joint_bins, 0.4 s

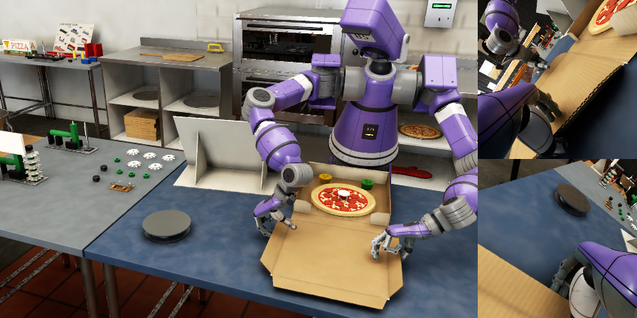R joints 110 44 -113 84 73 -86 144, 517 -309 838, 0 18 -98, -15 -97 -18, 50, tips -18 -21 110, 21 44 118, 5 44 116, -10 41 65. L joints 72 24 -50 66 95 -63 -90, 569 34 839, 26 -26 -93, 21 95 -21, 36, tips 15 -30 124, 23 -81 125, 6 -80 125, -10 -40 66. Torso joints 444. Base. Camera 1591 -199 1570, -90 -17 -41, -20 98 1

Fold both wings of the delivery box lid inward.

128 128 128 129 128 128 128 134 128 128 128 128 128 128 128 128 128 128 128 128 128 128 128 129 128 128 128 17 130 109 122 127 130 127 128 131 126 127 128 126 128 128 128 128
